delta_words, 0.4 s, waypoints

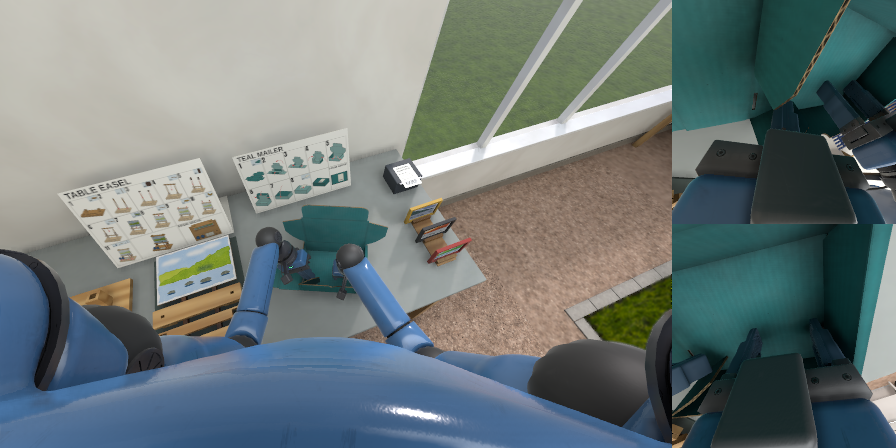R 39 871 297, 1 99 10, 100 0 -7, 70. L -87 856 289, 49 84 -22, 87 -49 6, 0. Base. Camera 887, 0 86 51, 100 0 0

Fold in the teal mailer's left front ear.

R down 10 tipaway 0 close 1 L right 14 down 1 near 14 tipnear 1 tipright 3 B500500500
